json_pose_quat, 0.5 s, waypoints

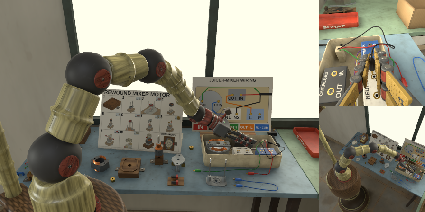R 814 -224 112, 44 -77 -47, -86 -51 2, 10. Base. Camera -227 -553 792, 70 57 -44, 63 -78 -2
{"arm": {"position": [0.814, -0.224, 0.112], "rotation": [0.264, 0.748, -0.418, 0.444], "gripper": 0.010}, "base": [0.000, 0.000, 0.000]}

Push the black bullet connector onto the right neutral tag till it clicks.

{"arm": {"position": [0.812, -0.227, 0.110], "gripper": 0.000}}
